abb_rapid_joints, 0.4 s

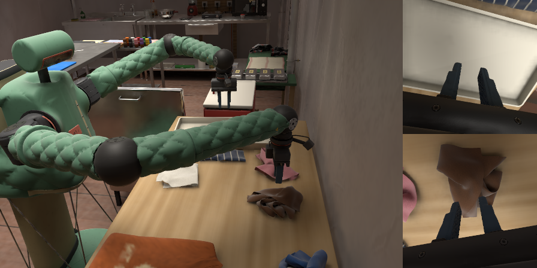R joints 105 36 -105 76 103 -87 38, 942 -249 116, -1 0 -100, 0 -100 0, 30. L joints 112 47 -101 106 -75 91 -33, 751 212 183, 0 0 -100, -100 0 0, 28. Torso joints 507. Base. Camera 799 -1165 746, -10 88 -46, 99 9 -4
T_ROB_R: MoveAbsJ [105.5,35.7,-105.3,75.9,103.4,-87.1,38.1], vmax, fine, tool0;
T_ROB_R: g_MoveTo 29.6;
T_ROB_L: MoveAbsJ [112.3,47.1,-101.1,105.7,-74.7,90.6,-32.9], vmax, fine, tool0;
T_ROB_L: g_MoveTo 28.0;
Set_torso [506.6];
Set_base [0.0,0.0,0.0];

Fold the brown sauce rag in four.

T_ROB_R: MoveAbsJ [102.0,31.1,-105.4,63.6,103.0,-86.1,30.6], vmax, fine, tool0;
T_ROB_L: MoveAbsJ [112.3,47.1,-101.1,105.8,-74.7,90.7,-32.9], vmax, fine, tool0;
